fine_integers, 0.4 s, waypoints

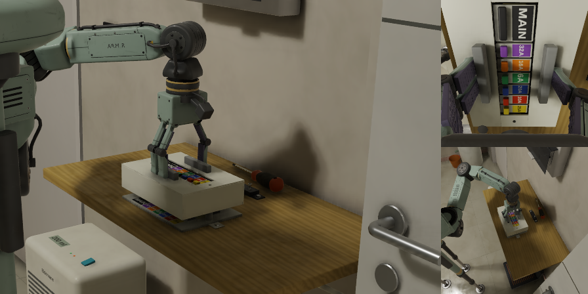R 576 -133 88, 0 0 -100, 93 -36 0, 89. Base. Camera -564 -897 543, 82 49 -29, 52 -85 3
57619,-13256,8766,25867,17826,20,8874,0,0,0

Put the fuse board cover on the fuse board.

57619,-13256,8266,25857,17823,4,7784,-14,8,-2
